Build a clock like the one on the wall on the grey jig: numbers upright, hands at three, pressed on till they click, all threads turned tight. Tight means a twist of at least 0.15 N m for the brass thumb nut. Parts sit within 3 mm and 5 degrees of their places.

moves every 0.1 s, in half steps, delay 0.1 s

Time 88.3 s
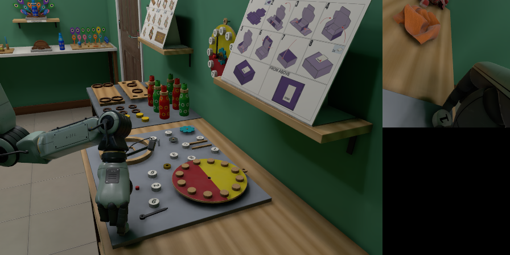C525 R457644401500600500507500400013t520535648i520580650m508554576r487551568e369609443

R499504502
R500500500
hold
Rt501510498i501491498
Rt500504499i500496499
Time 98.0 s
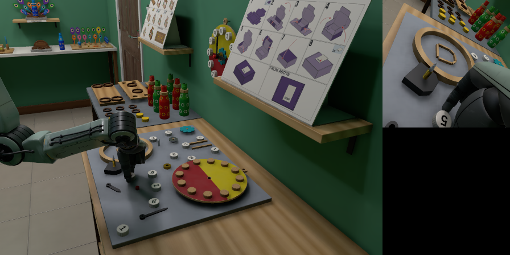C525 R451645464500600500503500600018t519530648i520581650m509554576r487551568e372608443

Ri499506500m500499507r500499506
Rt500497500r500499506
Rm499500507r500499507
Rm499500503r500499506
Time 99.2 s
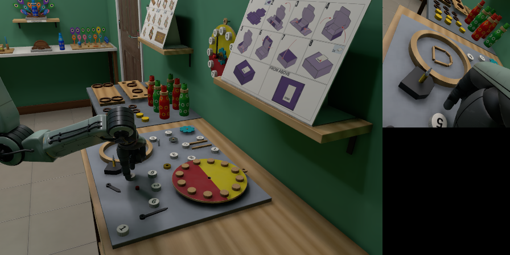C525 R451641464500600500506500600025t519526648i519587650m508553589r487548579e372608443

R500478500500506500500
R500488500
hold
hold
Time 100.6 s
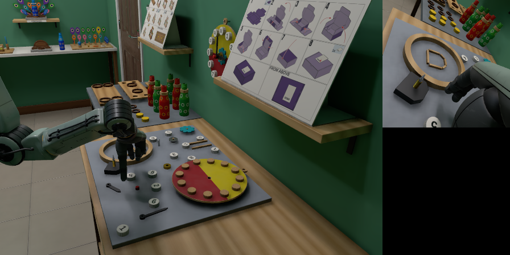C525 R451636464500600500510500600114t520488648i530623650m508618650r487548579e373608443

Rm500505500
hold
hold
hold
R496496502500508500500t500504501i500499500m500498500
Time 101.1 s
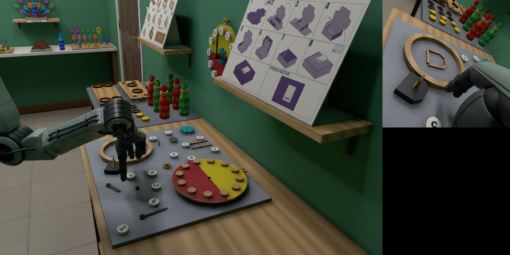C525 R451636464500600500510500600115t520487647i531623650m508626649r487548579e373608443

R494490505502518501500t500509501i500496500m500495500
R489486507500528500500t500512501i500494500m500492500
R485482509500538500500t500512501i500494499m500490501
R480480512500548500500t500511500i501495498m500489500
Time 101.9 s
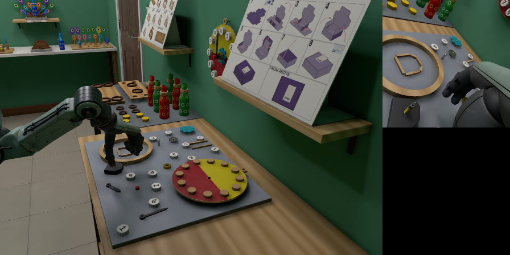C525 R444629468500600500567500574075t520511649i531605650m508604650r487548579e351611446

R479480514500558500500i500496500m500496500
R479480514500558500500t500499500i500501500m500499500
R479480514500556500500t500504500i500499500m500497500r500500499
R479482514500556500500t500501500i500499500m500499500r500500501
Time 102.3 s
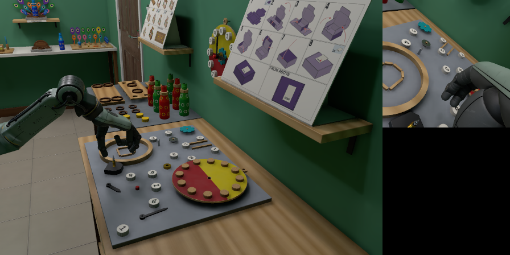C525 R439625471500600500592500539070t520512649i531602650m508600650r487548579e340611445

R480484512500556500500t500503500m500499500r499500500
R483484512500550500500t500499500i500499500r500500501
R484486511500544500500
R488492509500532500500
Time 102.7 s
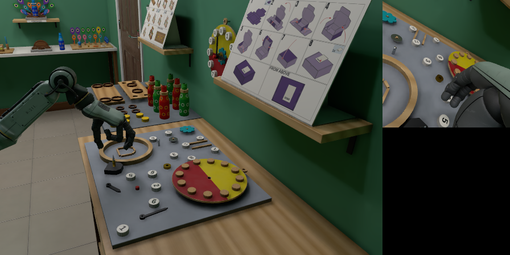C525 R435621474500600501600500501067t520513649i531600650m508599650r486548580e338610442

R494496505500520500500
R496498502499510502500
hold
hold
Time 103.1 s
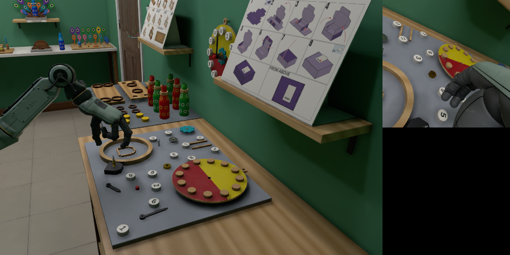C525 R434620475500600500600500491068t520513649i531600650m508599650r487548580e339610442

R500502500500500500500
R500512500e500510500
R500528500e500528500
R500538500e500540500
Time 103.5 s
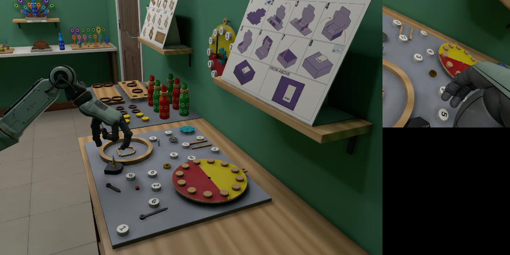C525 R434622475500600500600500491068t520513649i531600650m508599650r487548580e339611442

R500540500e500542500
R500534500e502536501
R500518500e502522501
hold
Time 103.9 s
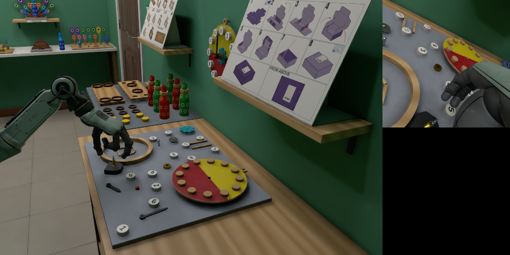C525 R434631475500600500600500491068t520513649i531600650m508599650r487548580e339620442

hold
hold
hold
R499510504
R499520507
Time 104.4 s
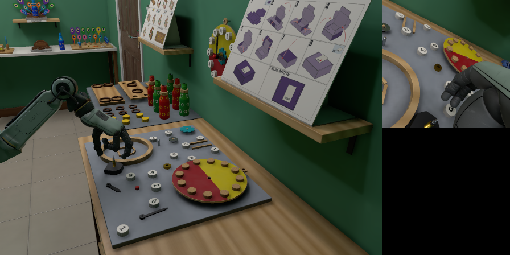C525 R434630475500600500600500491068t520513649i531600650m508599650r487548580e339620442

R501530508
R501538506
R500542503
R499542502
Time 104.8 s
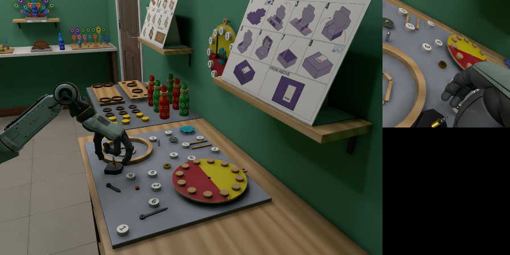C525 R434637476500600500600500491068t520513649i531600650m508599650r487548580e336620441

R500534500
R500522500
R500510500
R500502500
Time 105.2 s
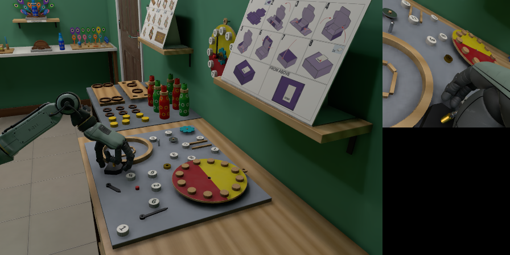C525 R434644476500600500600500491068t520513649i531600650m508599650r487548580e333620439

hold
Rt500503500i500497500m500497500
Rt500505500i500495500m500495500
Rm500495500
Rt500504500i500495500m500495500
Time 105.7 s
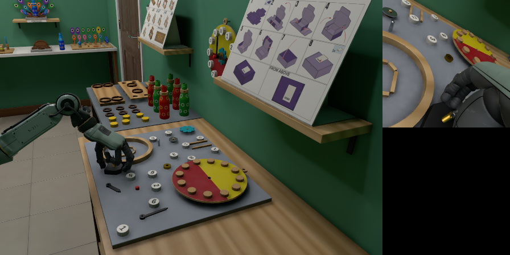C525 R434644476500600500600500491060t520517649i531596650m508595650r487548580e333620439

Rt500504500i500495500m500495500
Ri500495500m500495500
Rt499504500i500495500m500495500
Rt499500500i500499500m500499500
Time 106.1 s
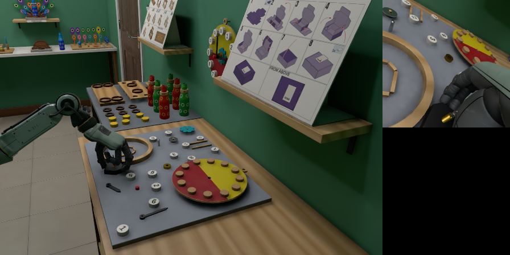C525 R434644476500600500600500491053t520519649i531591650m508591650r487548580e333620439

Rt500506499i500497499m500498499r500500499
Rt501513498i499495499m500495498r500500496
Rt502517498i499493499m500493498
Rr500500496
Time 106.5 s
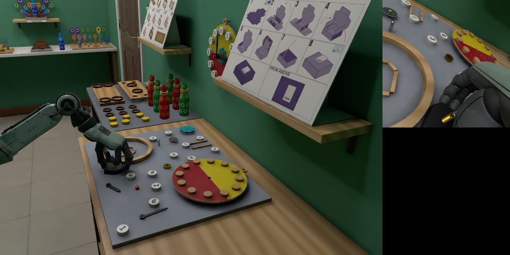C525 R434644476500600500600500491052t520520649i531591650m508591650r487548578e333620439

Rt501516498i499491499m500492499r500500497
Rr500500497
Rm500491498r500500497
Rr500501497
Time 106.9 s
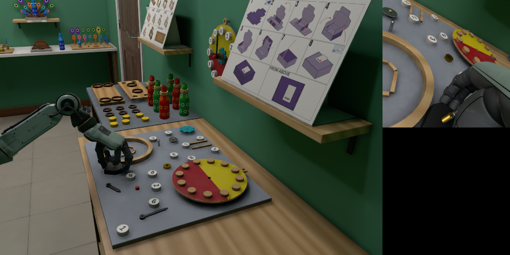C525 R434644476500600500600500491051t520520649i530590650m508590650r487549574e333620439

hold
R500494500r500501497
R500486500
R500472500i500492499r500501497
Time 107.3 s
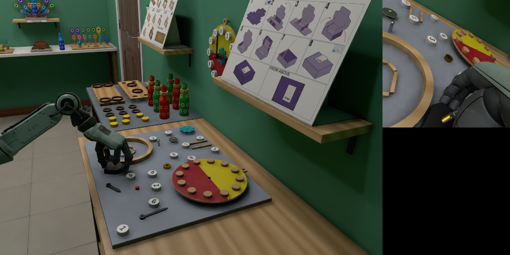C525 R434643476500600500600500491051t520520649i530590650m508590650r487550570e333620439

R500458500
R502454514500494500500
R505460536500484500500m499492498r500501499
R507472559500474500500
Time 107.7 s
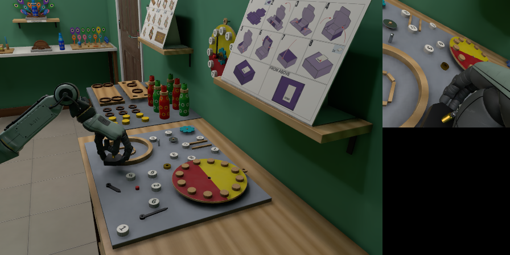C525 R435634480501600500600499496051t520520649i531590650m508590650r487551568e339620442

R508484577499468502500
R509494586499464502500
R510500589502462501500
R510506581503464500500
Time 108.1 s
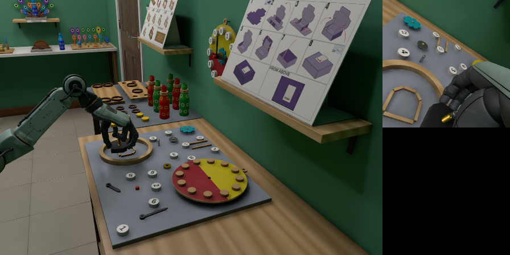C525 R437632495500600499598500519051t520520649i531590650m508590650r487551567e346621445

R509512570503470500500
R507514553503478500500
R504516534503486500500
R501514516
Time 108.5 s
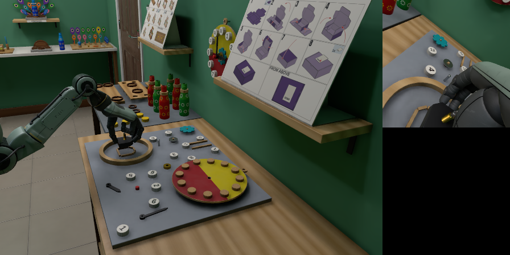C525 R439635510500600500592500540051t520520649i531590650m508590650r487551567e352621450

R499508504500498500500
hold
hold
R501506498
